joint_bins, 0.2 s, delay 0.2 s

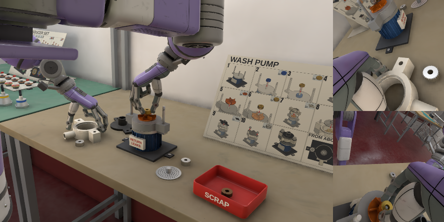R joints 93 14 -99 57 126 -78 -96, 468 0 130, 0 -1 -100, -66 75 -1, 15, tips 15 31 125, 24 59 125, 7 62 125, -10 43 56. L joints 91 62 -119 100 96 -18 -28, 417 223 27, 0 1 -100, -57 82 0, 96, tips 15 12 123, 24 -105 124, 6 -107 126, -10 -40 66. Torso joints 521. Base. Camera -167 -525 416, 77 55 -33, 59 -81 3

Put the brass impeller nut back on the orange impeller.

145 143 101 168 99 187 217 1 128 128 128 128 128 128 128 128 128 128 128 128 128 128 128 128 127 128 129 255 128 128 128 128 128 128 128 128 128 128 128 128 128 128 128 128
